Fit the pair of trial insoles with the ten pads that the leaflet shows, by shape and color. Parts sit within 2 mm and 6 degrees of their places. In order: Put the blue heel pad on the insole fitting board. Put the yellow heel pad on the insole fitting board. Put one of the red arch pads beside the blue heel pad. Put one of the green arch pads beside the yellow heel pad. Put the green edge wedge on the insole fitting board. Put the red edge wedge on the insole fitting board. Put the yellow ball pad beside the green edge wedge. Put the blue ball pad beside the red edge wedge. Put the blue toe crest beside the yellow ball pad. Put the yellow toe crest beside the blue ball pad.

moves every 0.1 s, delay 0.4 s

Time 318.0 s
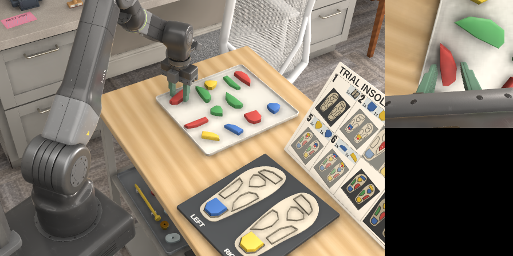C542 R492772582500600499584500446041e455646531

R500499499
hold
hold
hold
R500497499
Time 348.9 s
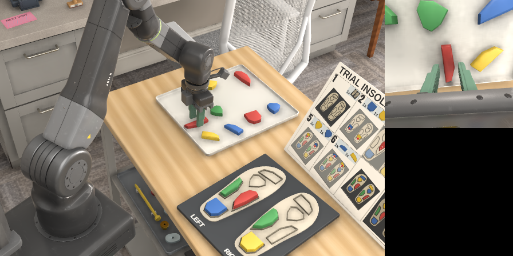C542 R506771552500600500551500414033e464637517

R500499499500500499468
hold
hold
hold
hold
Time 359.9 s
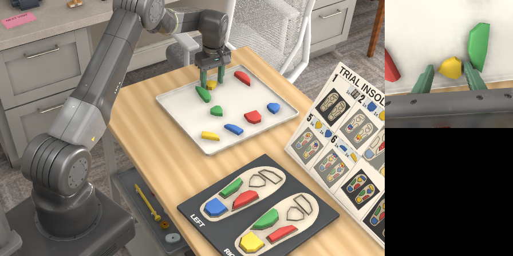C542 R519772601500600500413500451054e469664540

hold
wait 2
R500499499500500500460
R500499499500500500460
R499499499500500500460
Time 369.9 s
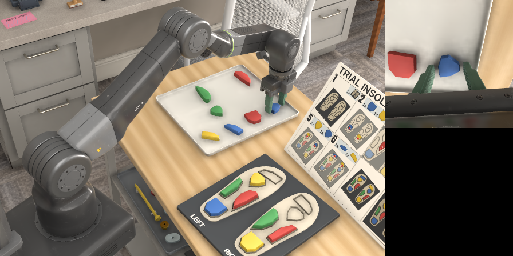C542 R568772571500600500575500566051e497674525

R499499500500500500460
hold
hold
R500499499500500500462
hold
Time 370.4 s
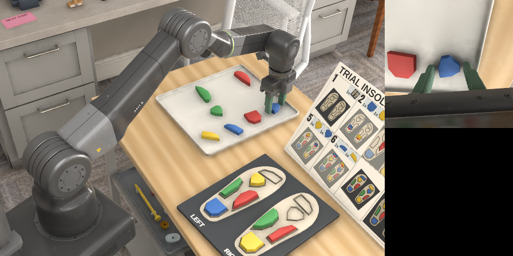C542 R568772571500600500575500566051e497674525

R499496499
R499490499
R499480498
R498474494500501500500
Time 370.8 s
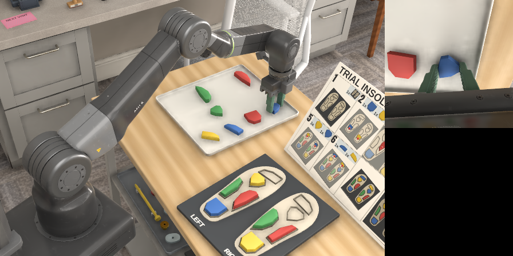C542 R568772571500600500575500566037e497674525

R495476481500505500500
R492483466500508500500
R490491451500511500500
R490497440500514500500
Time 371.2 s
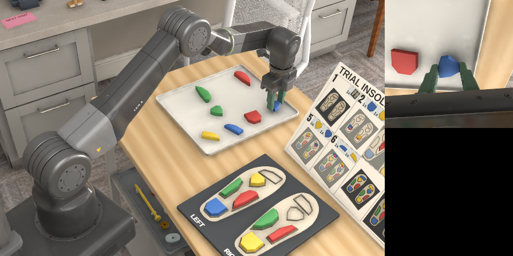C542 R568766570500600500575500566037e496670524

R490499436500515501500
R491499436499515501500
R493499436499514500500
R496499436499514500500
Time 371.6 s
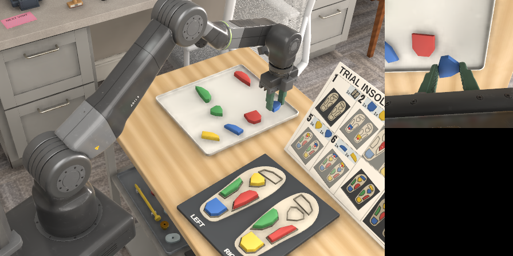C542 R564761553500600500584500555037e493654512

R499498436499515500500
R501499437500515500500
R504499437500515500500
R507499437499515500500
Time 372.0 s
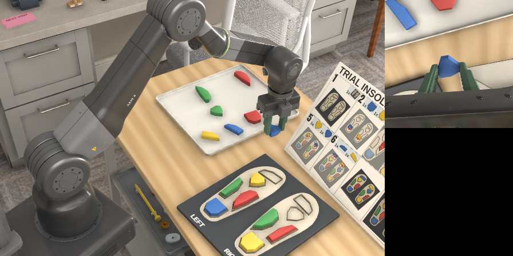C542 R561761525500600500594500535037e493644498

R509499437499514500500
R510499437499514500500
R511499441499514500500
R510500448500512499500
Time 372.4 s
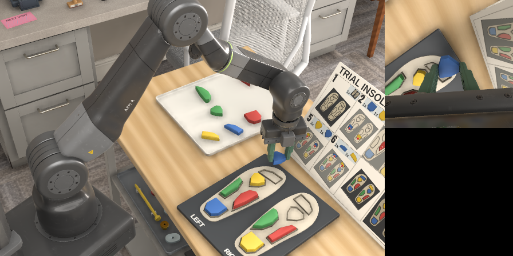C542 R562761501500600501599500515037e494640487

R507504464500508499500
R503507480499505500500
R501506492
R500504498
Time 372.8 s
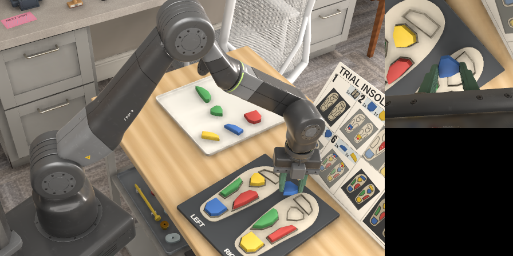C542 R567761473499600500600501493037e498640474

R499502500
hold
hold
hold
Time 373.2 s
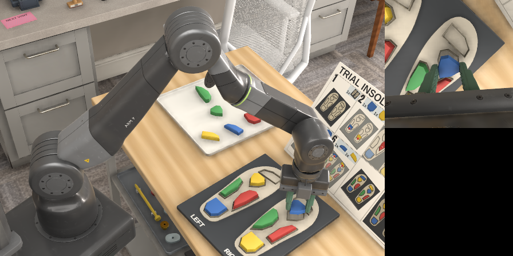C542 R569763462499600500599500484037e502642469

hold
R498499500
R498499501
R498498501
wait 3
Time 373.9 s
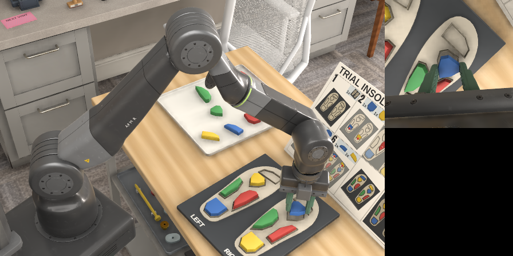C542 R569764462500600500599500484037e502642469

R498503500
R498506499
R499507499
R499506500
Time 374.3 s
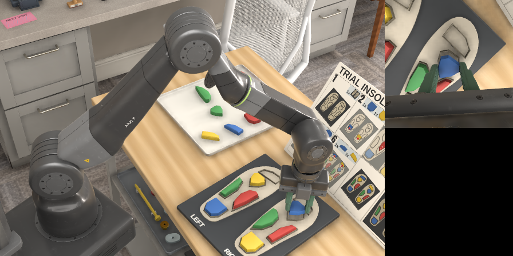C542 R569764463500600500599500484037e501642469

R499505500
R499504500
R499503500
R498502500
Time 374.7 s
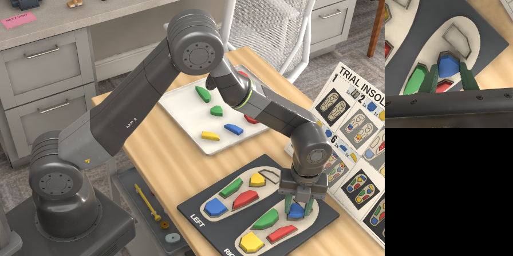C542 R569767463500600500599500484037e503644469

hold
hold
hold
R499500500500500500510
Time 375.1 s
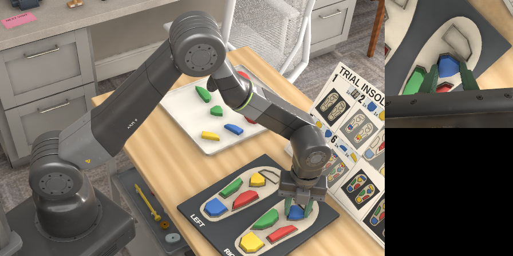C542 R569769463500600500599500484037e504644469

R499500500500500500509
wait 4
R499497500
R499493500
R499487500
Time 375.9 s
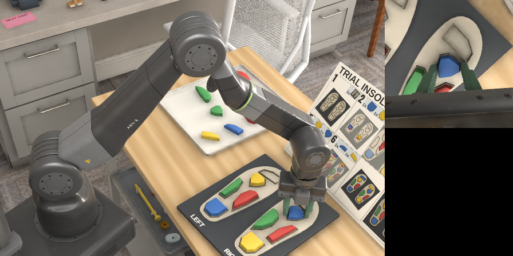C542 R569769463500600500599500484046e504644469

R498481501500501500500
R495481508500507500500
R491487520500515500500
R485494535500525500500
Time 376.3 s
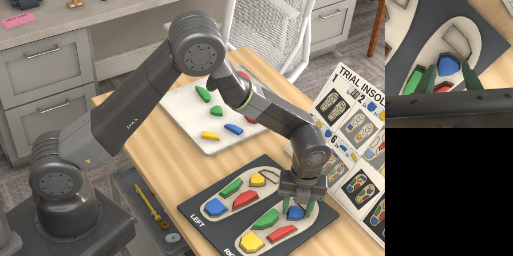C542 R569766463500600500599500484046e503643469

R480498547500534499500
R476499554500540499500
R475499557500543500500
R476499558501543500500
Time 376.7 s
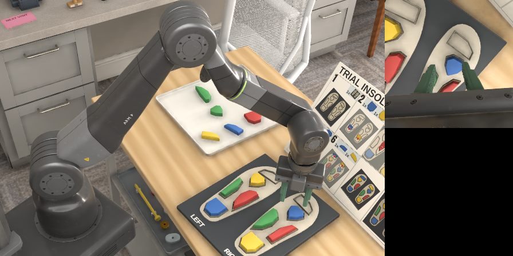C542 R567761469500600500595500468046e499640471

R475500558501543500500
R475499557501543500500
R475499557500543500500
R475499557500543500500
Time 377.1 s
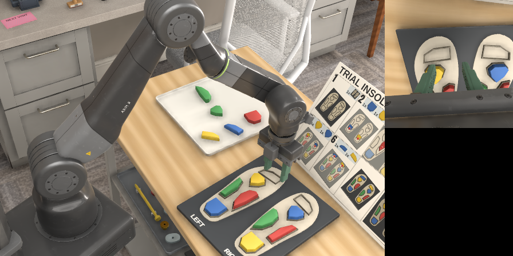C542 R557761493500600499560499420046e492637482

R475500558501543500500
R477502555501541500500
R479506549501537500500
R484507537501529500500
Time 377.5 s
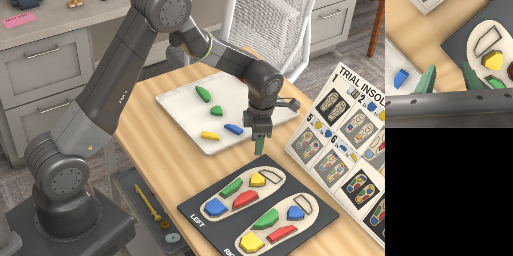C542 R545761522500600499490499400046e483637498

R490506522501517500500
R496503509501508500500
R498501502
hold
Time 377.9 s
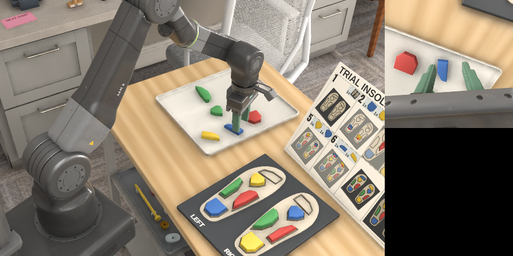C542 R536763543500600499440499420046e479640509

hold
hold
hold
R501500499
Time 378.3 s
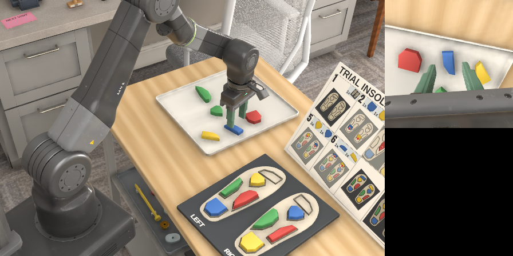C542 R535764546500600500435500424046e478641511

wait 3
R499502499500500500489
R499504500
R499505500
R498505500
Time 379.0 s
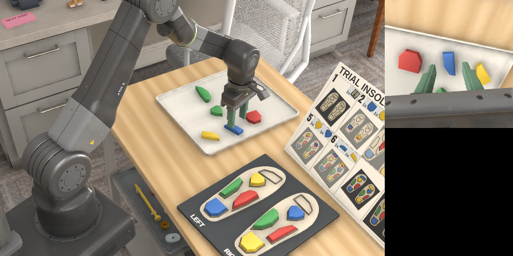C542 R536764545500600500435500424046e479641511

R498506499
R499506499
R500508500
R500509500
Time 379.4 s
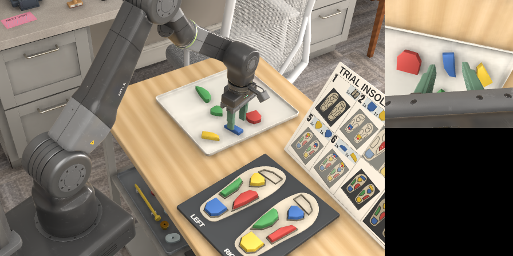C542 R535767546500600500435500424046e480642512

R499508500
R499506499
hold
hold
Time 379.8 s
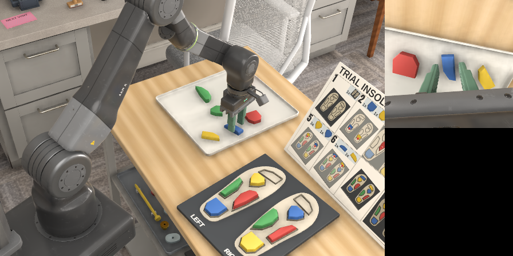C542 R535770546500600500435500424035e480644513

hold
R499499500500500500465
hold
hold
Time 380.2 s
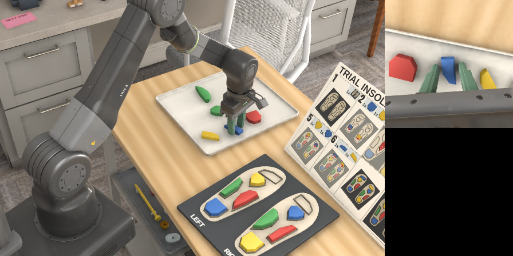C542 R535772545500600500435500424035e482645514

hold
hold
hold
R500497499
R500493499
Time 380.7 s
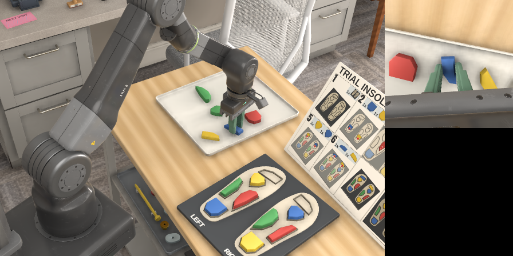C542 R535772546500600500435500424023e481645514

R500485498
R500476497
R504475488500501500500
R511480474
R518489459500502500500
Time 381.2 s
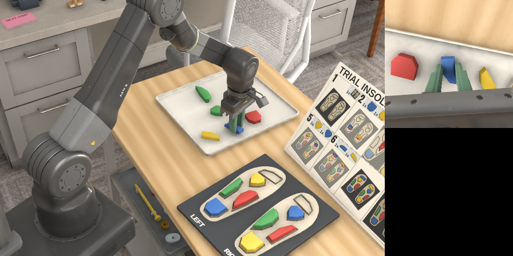C542 R536769545500600500435500424022e480643512

R523495447500503500500
R526499441500503500500
R527499440500503500500
R525500442499503499500
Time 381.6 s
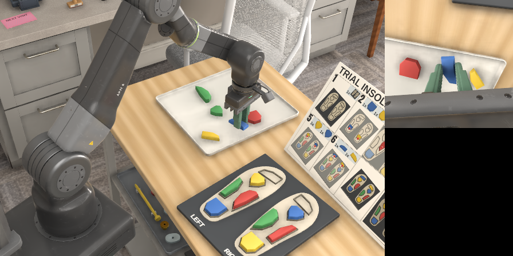C542 R540761535500600500433500426022e481638504

R523500445499502499500
R519502456499502500500
R512506472
R505507487
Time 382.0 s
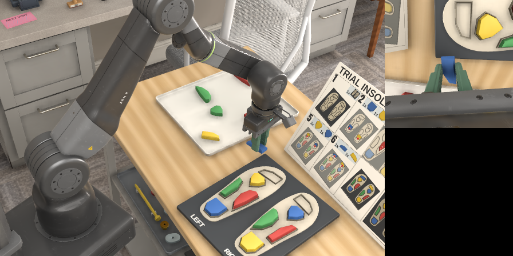C542 R552761509500600500430500429022e488637492

R501505496
R499503499
hold
hold
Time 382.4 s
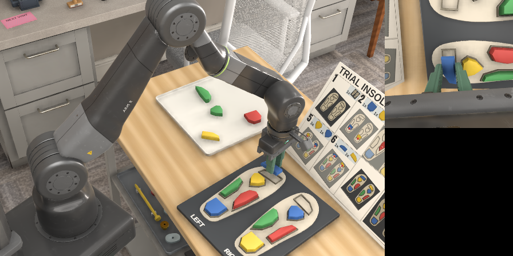C542 R558763495499600500429499430022e493639485

R498499500
hold
R498501501
R498504501500501499500
R498506501
R498506500
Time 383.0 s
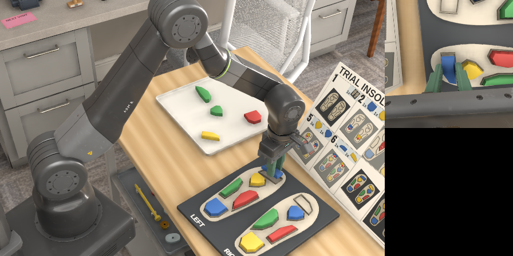C542 R558764495500600500429499430022e494639486

R498505500
R499504500
R499504500
R499503500
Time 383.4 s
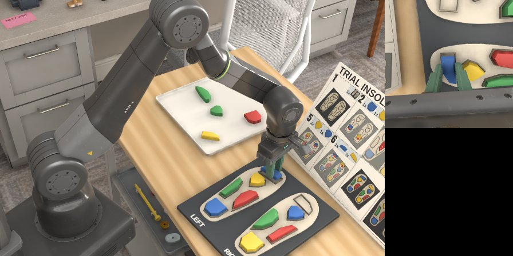C542 R558767495500600500428500431022e495640486

hold
R498500500
hold
hold
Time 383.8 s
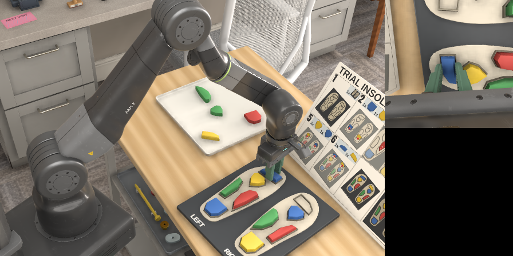C542 R558769495500600500428500431022e496641487

R499500500
R499500500500500500510
R499500500500500500506
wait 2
R499497500
R499494500
R498488500
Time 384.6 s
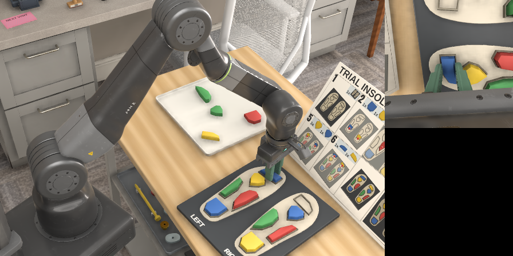C542 R558769495500600500428500431031e496642487

R498481500
R493481506500498500500
R484487515500494500500
R473493526500490500500
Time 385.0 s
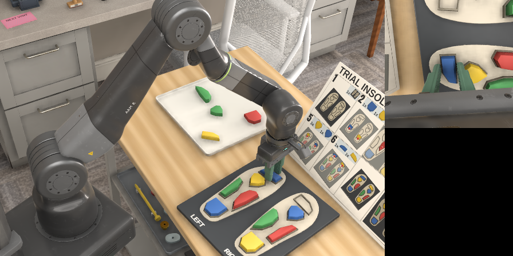C542 R558768495500600500428500431028e495641487

R464497535500486500500
R458499541500483500500
R456499543500483500500
R455499543500483500500
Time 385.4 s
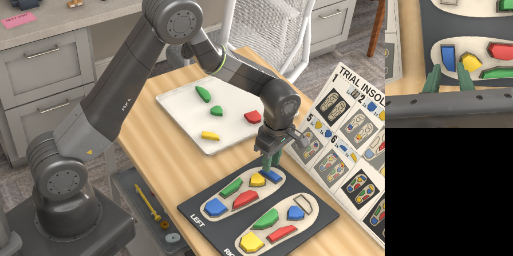C542 R555761499500600500431500428028e490637487

R455500543500482501500
R458503541501483501500
R462506537501485500500
R470508528501489500500
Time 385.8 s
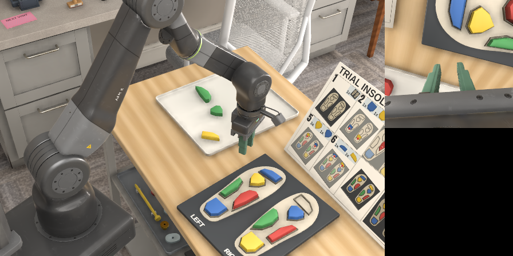C542 R538761516500600499450500414028e480633495

R483506517501493500500
R493503507
R497501501
R499500499500500501500
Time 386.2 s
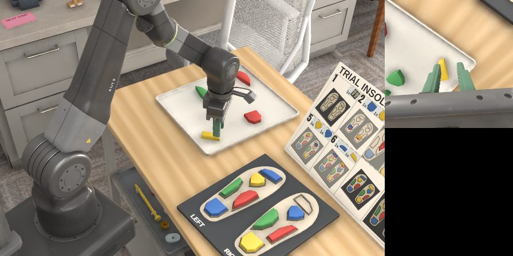C542 R518763536500600499475500403028e468632506

hold
hold
R499505500500500500507
R499511500
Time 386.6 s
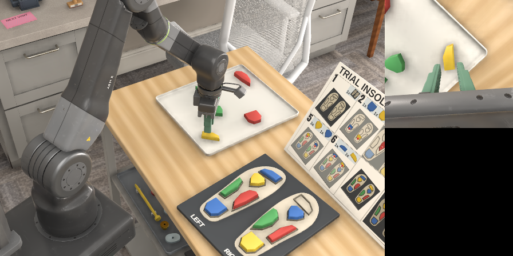C542 R515764539500600500479500402028e467632507

R500514500
R500514500
R499511499
R499507499
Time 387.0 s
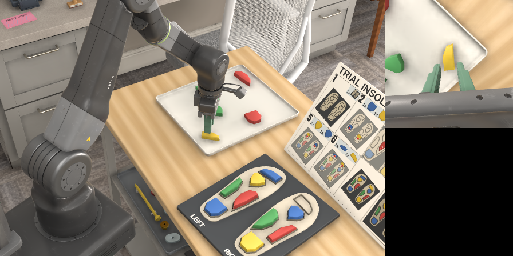C542 R515766539500600500479500402029e469634509

R499503499
hold
hold
R500500500500500500465
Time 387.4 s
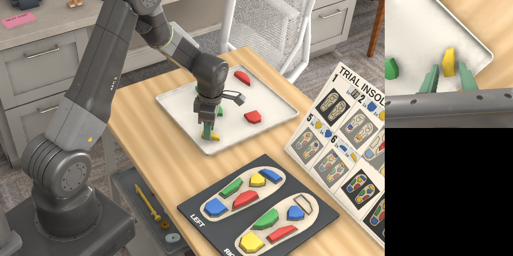C542 R515771539500600500479500402035e471636511

hold
hold
R499499499
hold
hold
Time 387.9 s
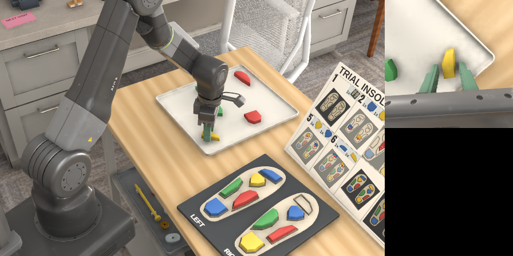C542 R515772539500600500479500402035e471637512

hold
R499496499
R500491499
R500482499
R502475497500501500500
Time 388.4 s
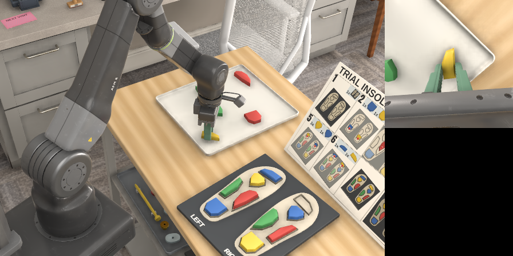C542 R515772539500600500479500402022e471637511

R510476488500504500500
R520483478500508500500
R531491466500512500500
R538496458500514499500
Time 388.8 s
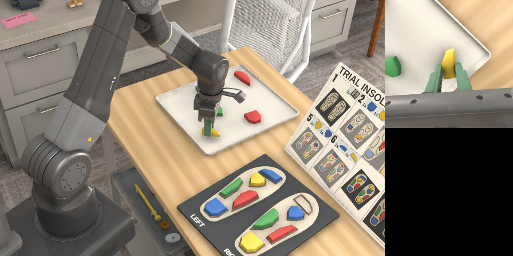C542 R515765538500600500479500402022e468633508

R541499455500515499500
R541500454499516500500
R542500454499516500500
R541500454500516499500
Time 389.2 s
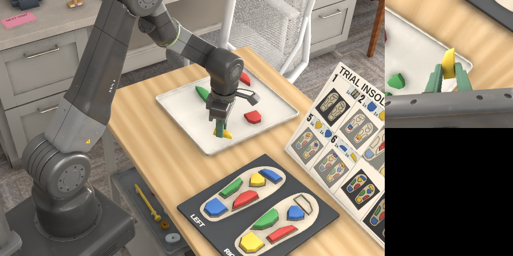C542 R528761525500600500463500407022e474631499

R541499454500516499500
R541499454499516499500
R541499455499516500500
R540499456500516500500
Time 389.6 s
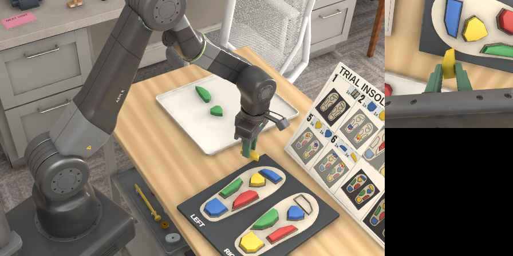C542 R546761505499600500442500419022e485634489

R537500458500514499500
R532501464499512499500
R521503476499508499500
R511506487500505499500
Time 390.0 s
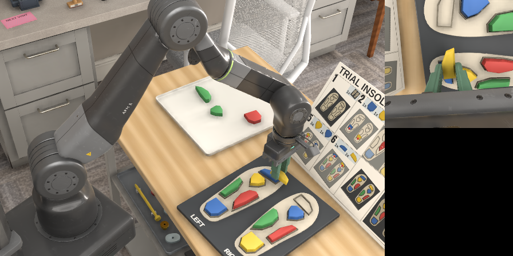C542 R565761485499600500424500436022e497640479

R503506495
R500504499500500500500
hold
hold
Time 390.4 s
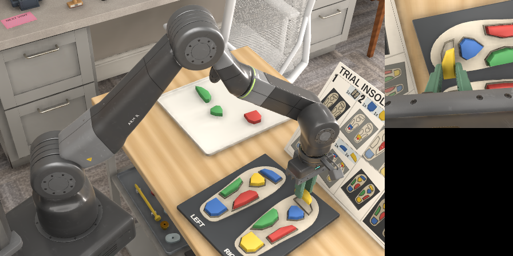C542 R575763473500600500415500447022e503645474

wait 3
R498499501
hold
hold
R498499500
hold
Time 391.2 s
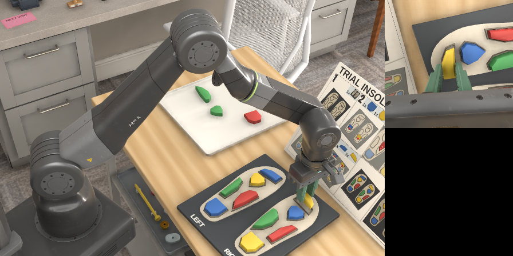C542 R576764473500600500415500447022e504646474

hold
R499502500
R499505500
R499506500
R498506500
R499505500
